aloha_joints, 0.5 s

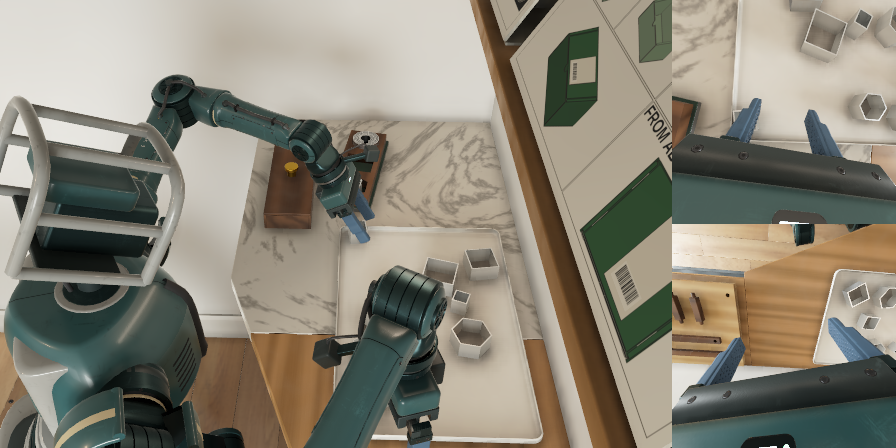R joints 144 57 -108 99 -56 113 -136, 370 -301 247, 0 0 -100, 0 100 0, 110. L joints 120 61 -111 112 93 -63 -153, 503 233 87, 45 -22 -87, -43 -90 1, 58. Torso joints 266. Base. Camera 162 -763 986, 21 73 -65, 96 -27 0
[2.102, 1.066, -1.931, 1.963, 1.621, -1.100, -2.675, 0.53, 2.513, 0.993, -1.882, 1.724, -0.986, 1.973, -2.368, 1.00, 0.266, 0.000, 0.000, 0.000]

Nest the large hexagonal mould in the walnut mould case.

[2.042, 0.814, -1.862, 1.969, 1.698, -1.012, -2.735, 0.53, 2.513, 0.993, -1.882, 1.725, -0.985, 1.973, -2.368, 1.00, 0.266, 0.000, 0.000, 0.000]
